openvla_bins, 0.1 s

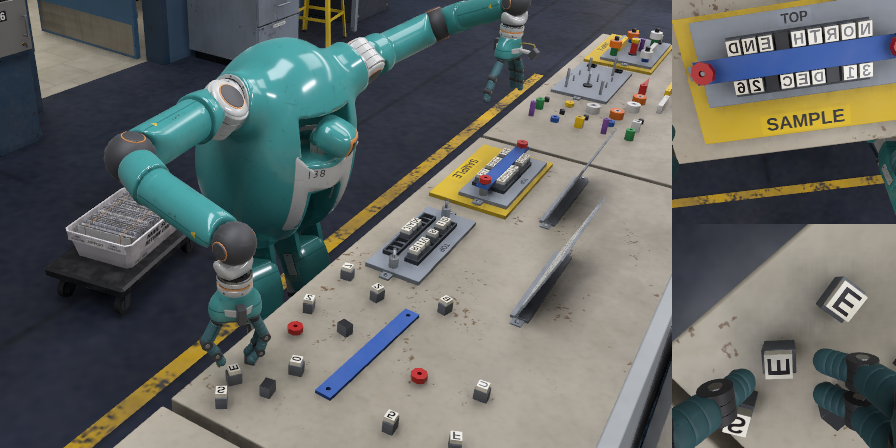R -177 231 1355, -6 86 51, 92 -15 36, 35, tips 0 -26 146, 12 26 147, -12 26 147. L 441 -354 2034, -4 86 50, -68 35 -65, 126, tips 0 75 145, 12 -74 147, -12 -74 147. Base. Camera 954, 4 -86 -51

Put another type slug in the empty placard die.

127 131 129 128 128 128 71 128 128 128 128 128 128 128 128 128 128 128 128 128 128 128 255 128 128 128 128 128 128 128 128 128 128 128 128
